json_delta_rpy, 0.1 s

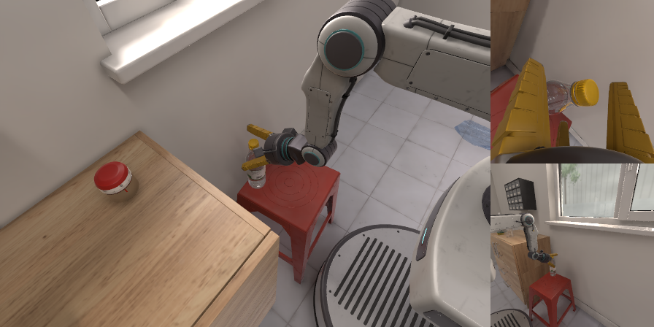R 618 20 619, 83 3 -56, 54 -30 79, 101. Camera 273 382 1211, 44 -41 -80, -75 -65 -9

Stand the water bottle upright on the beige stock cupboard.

{"arm": {"position": {"x": 1.4, "y": -0.2, "z": -1.1}, "grip": 0.60}}
